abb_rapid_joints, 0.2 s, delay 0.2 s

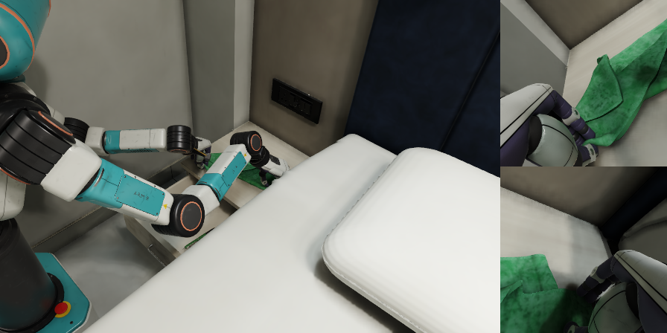R joints 57 17 -25 69 -3 -71 56, 746 -257 135, -1 1 -100, 81 -59 -1, 35, tips 15 23 122, 21 73 123, 4 73 123, -13 74 120, -28 75 107. L joints 52 1 -50 81 -16 -85 71, 641 -27 134, 3 2 -100, -93 -37 -4, 0, tips 15 -38 123, 21 -54 121, 4 -51 124, -12 -47 119, -28 -50 106. Torso joints 37. Camera 28 -778 1035, 55 48 -69, 69 -73 4
T_ROB_R: MoveAbsJ [57.0,17.1,-25.3,69.1,-2.6,-71.2,56.4], vmax, fine, tool0;
T_ROB_R: g_MoveTo 34.7;
T_ROB_R: Set_thumb [15.1,23.2,121.7];
T_ROB_R: Set_index [20.8,72.7,122.8];
T_ROB_R: Set_middle [4.1,73.1,122.8];
T_ROB_R: Set_ring [-12.6,73.8,119.6];
T_ROB_R: Set_little [-27.5,74.8,107.3];
T_ROB_L: MoveAbsJ [52.1,1.1,-50.4,81.2,-16.0,-85.0,70.9], vmax, fine, tool0;
T_ROB_L: g_MoveTo 0.0;
T_ROB_L: Set_thumb [15.0,-37.9,122.8];
T_ROB_L: Set_index [21.4,-53.9,120.8];
T_ROB_L: Set_middle [4.2,-51.1,123.8];
T_ROB_L: Set_ring [-12.4,-47.4,119.3];
T_ROB_L: Set_little [-27.7,-50.0,105.8];
Set_torso [37.0];

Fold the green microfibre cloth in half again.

T_ROB_R: MoveAbsJ [56.9,17.0,-25.4,69.0,-2.6,-71.1,56.5], vmax, fine, tool0;
T_ROB_R: g_MoveTo 23.2;
T_ROB_R: Set_thumb [15.0,28.8,122.1];
T_ROB_R: Set_index [20.8,66.7,122.9];
T_ROB_R: Set_middle [4.1,65.3,122.8];
T_ROB_R: Set_ring [-12.6,64.8,119.6];
T_ROB_R: Set_little [-27.7,63.6,107.4];
T_ROB_L: MoveAbsJ [52.0,1.1,-50.4,81.0,-16.0,-84.8,71.0], vmax, fine, tool0;
T_ROB_L: Set_thumb [16.9,-54.0,116.3];
T_ROB_L: Set_index [20.6,-45.9,117.8];
T_ROB_L: Set_middle [4.6,-45.2,121.0];
T_ROB_L: Set_ring [-12.4,-48.0,119.3];
T_ROB_L: Set_little [-27.7,-50.1,105.8];
